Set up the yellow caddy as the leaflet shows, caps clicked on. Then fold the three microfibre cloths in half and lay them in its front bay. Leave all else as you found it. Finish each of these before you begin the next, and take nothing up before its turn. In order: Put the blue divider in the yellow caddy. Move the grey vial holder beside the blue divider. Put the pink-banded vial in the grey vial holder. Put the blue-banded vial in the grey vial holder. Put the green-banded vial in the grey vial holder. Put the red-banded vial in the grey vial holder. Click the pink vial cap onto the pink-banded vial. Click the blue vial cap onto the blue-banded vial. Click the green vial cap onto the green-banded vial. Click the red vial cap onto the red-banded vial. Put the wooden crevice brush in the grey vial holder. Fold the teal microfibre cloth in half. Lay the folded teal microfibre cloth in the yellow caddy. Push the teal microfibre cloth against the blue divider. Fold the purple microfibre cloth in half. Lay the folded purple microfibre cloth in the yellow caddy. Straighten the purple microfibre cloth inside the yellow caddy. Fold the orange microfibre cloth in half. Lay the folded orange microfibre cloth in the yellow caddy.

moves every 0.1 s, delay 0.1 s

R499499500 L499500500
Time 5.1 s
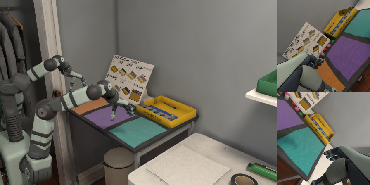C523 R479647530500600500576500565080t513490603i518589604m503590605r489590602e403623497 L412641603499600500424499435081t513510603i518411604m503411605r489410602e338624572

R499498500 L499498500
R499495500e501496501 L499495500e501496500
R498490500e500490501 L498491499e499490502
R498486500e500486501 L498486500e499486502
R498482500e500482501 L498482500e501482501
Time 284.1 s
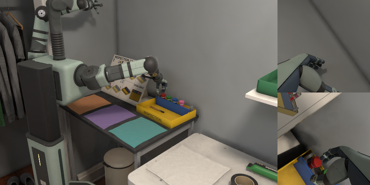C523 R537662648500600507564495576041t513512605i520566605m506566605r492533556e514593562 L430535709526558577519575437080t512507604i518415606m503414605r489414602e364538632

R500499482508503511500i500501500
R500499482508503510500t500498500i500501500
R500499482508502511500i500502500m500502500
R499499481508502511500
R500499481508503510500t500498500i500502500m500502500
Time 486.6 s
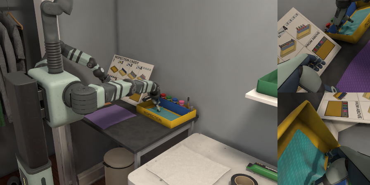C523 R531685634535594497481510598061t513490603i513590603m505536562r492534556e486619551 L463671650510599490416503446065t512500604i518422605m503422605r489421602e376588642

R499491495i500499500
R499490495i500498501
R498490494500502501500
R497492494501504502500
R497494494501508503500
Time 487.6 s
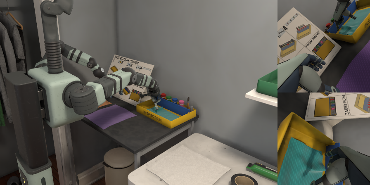C523 R529681631525597492503507600060t513490603i513589604m505536562r492534556e486605551 L463671650510599490416504446065t512500604i518422605m503422605r489421602e376588642

R498498494502512504500
R497499494501512504500
R497499494501512505500
R498499494501512505500
R498499494501512505500
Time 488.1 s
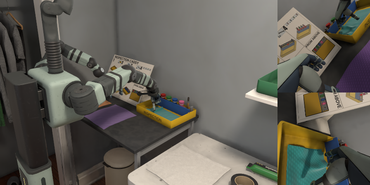C523 R528681629514599490525506597060t513490603i513589604m505536562r492534556e486601551 L463671650510599490416504446065t512500604i518422605m503422605r489421602e376588642

R498500494501511505500
R498502495501509504500
R499504496501506502500
R499507497
R499508498
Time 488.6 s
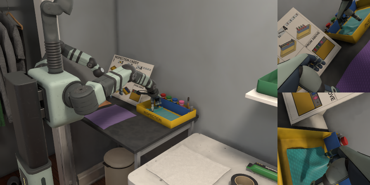C523 R527682627506599490540507592060t513490603i513589604m505536562r492534556e486600551 L463671650510599490416504446065t512500604i518422605m503422605r489421602e376588642

R499506498500500500500
R499503498
R499501498
hold
hold
R500500498
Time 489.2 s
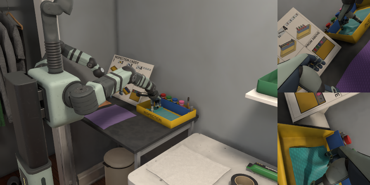C523 R527685627506599490540507591060t513490603i513589604m505536562r492534556e486603551 L463671650510599490416504446065t512500604i518422605m503422605r489421602e376588642

hold
R500500498
R499500498
R499500498
R499500498
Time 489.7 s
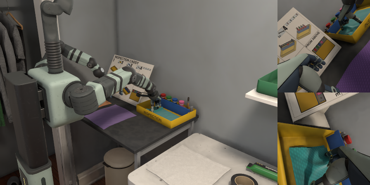C523 R527685627506599490540507592060t513490603i513589604m505536562r492534556e486603551 L463671650510599490416504446065t512500604i518422605m503422605r489421602e376588642

R499501499
R498501500
R498501501
R497501501
R497500501
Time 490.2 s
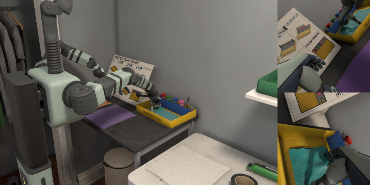C523 R526686628506599490540507591060t513490603i512588604m505536562r492534556e486604552 L463671650511599490416504446065t512500604i518422605m503422605r489421602e376588642

R497500502
R497500502
R497500501i502501500
R497500500
R497500500i502501500
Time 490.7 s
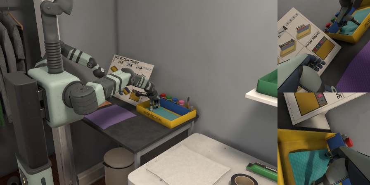C523 R525686630506599490540507591060t513490603i512589604m505536562r492534556e485606553 L463671650510599490416503446065t512500604i518422605m503422605r489421602e376588642

R497500500i502501500
hold
Ri502501500
hold
hold
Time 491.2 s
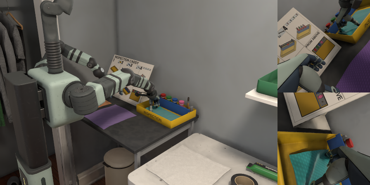C523 R525686630506599490540507591060t513490603i512589604m505536562r492534556e484606553 L463671650510599490416504446065t512500604i518422605m503422605r489421602e376588642

hold
R499495498i502501500
R499490499
R499484498501500501500
R498478497502502502500t500501500i499499500
R497473496504506502500
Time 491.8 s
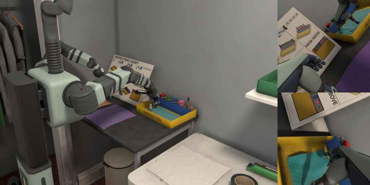C523 R524681631505599491540507591061t513490603i514590604m505536562r492534556e485603553 L463672651510599490416503446065t512500604i518422605m503422605r489421602e376588642

R495472495505509503500i499498501
R490475494505509504500t500501500
R486481492505509503500t500503501i500497501
R480489488505508502500t500501501i500498501
R475495486504508502500t500502501
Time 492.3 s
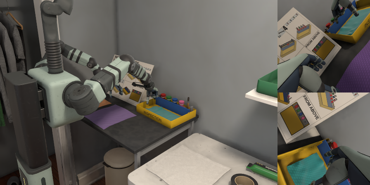C523 R519669628498600500554501584057t513492604i513587605m505536562r492534556e485587549 L463671650510599490416503446065t512500604i518422605m503422605r489421602e376588642

R473497485503507502500
R473499485503507502500t500502501i500498501
R473499484503507502500t500506502i500493502m500500499r500500499
R473499485503507502500t500501500i500499500m500501500r500499500
R476499486503506502500t500502500i500498500
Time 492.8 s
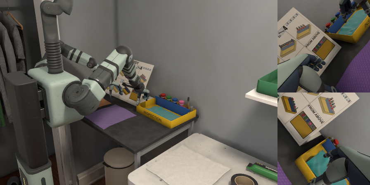C523 R504668621495600506565498576050t513496605i513582606m505536562r492534555e482576545 L463671650510599490416503446065t512500604i518422605m503422605r489421602e376588642

R479500488502505502500t500508501i500493501m500500498r500500498
R484499491502504502500t499499500i499503499m501500500r500501500
R489500493501503501500t500505501i499500500m500500499r500501499
R495500496t500496499i500509498m500500501r500500501
R498499498t500501500i500504499
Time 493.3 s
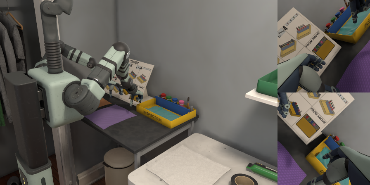C523 R495669616493599510571498571045t513499606i513578607m505537561r492534555e479572544 L463671650510599490416504446065t512500604i518422605m503422605r489421602e376588642

Rt500508501i500494501m500500499r500500499
Rt500517501i500484501m500500497r500500497
Rt500516501
Rm500500497r500500498
R500499499t500484498i500517498m500500502r500500503
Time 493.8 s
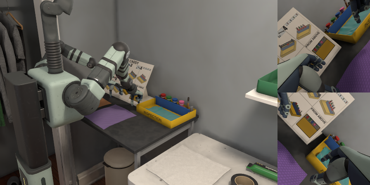C523 R495669616493599510571498571025t513513607i513565608m505537559r492534552e478571544 L463671650510599490416503446065t512500604i518422605m503422605r489421602e376588642

R501499500m500500502
Rm500500504
hold
hold
Rm500500501
Rt500498500i501502500m500501510r500499504
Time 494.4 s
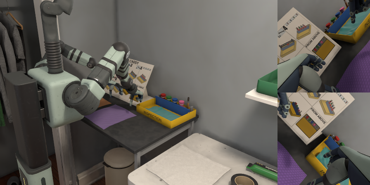C523 R495668616493599510571498571051t513496605i513583606m505537562r492534556e478571544 L463671650510599490416504446065t512500604i518422605m503422605r489421602e376588642

Rt500496499i503504499m499508527r499501521
Rt500495499i504505499m498532539r498523542
Rt500495499i504506499m499550532r498546542
Rm499544515r499554524
Rm500522502r500533506
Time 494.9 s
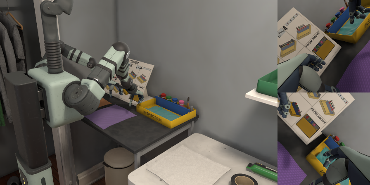C523 R495668616493599510571498571071t513491604i517587605m503564603r490552597e478571544 L463671650510599490416504446065t512500604i518422605m503422605r489421602e376588642

Rm500509499r500515498
Rr500507499
Rm500503500r500505499
Le504496499
Le509488496
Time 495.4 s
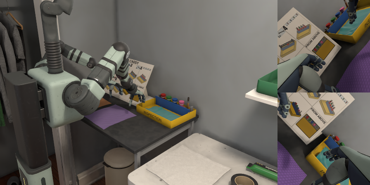C523 R495668616493599510571498571080t513489603i518588605m503589605r490590602e478571544 L463671650510599490416504446065t512500604i518422605m503422605r489421602e376588642

Le514482493
Le516480491
Le517480490
Le519481489
Le518484489
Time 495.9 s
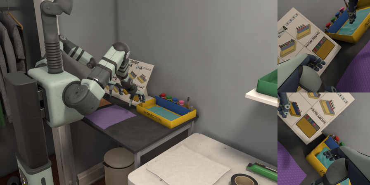C523 R495669616493599510571498571080t513489603i518588605m503589605r490590602e478571544 L463672650510599490416503446065t512500604i518422605m503422605r489421602e382579638

L500499499
hold
hold
hold
hold
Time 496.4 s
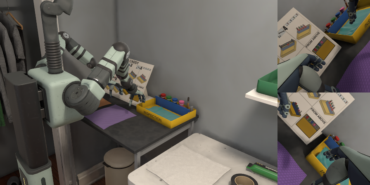C523 R495668616493599510571498571080t513489603i518588605m503589605r490590602e478572544 L463671650510599490416503446065t512500604i518422605m503422605r489421602e386574635

R500500498
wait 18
R499499498t500502501i500499500m500498500r500498500 L499499498
R496500497t500501500i500501500m500499500r500499500 L497500496
R492501495t500502501i499500500m500498500r500498500 L494501493500499500500
R488503492i500502500 L490502489501497500500
